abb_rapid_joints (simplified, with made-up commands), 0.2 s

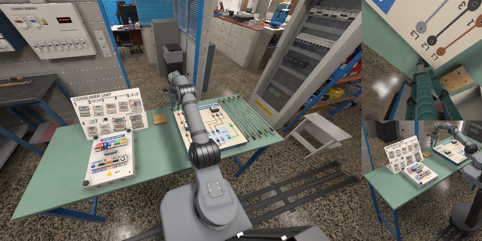R joints 6 -4 62 46 -20 74 69, 766 -43 52, 16 0 -99, -99 4 -16, 39. Torso joints 763. Base. Camera 16 145 737, 65 -21 -73, -30 -95 0
MoveAbsJ [6.4,-3.7,62.4,45.9,-20.3,73.6,68.9], v10, fine, tool0;
g_MoveTo 39.4;
Set_torso [763.4];
Set_base [0.0,0.0,0.0];

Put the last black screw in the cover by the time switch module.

MoveAbsJ [6.3,-3.7,63.1,45.6,-20.1,73.1,69.1], v30, fine, tool0;
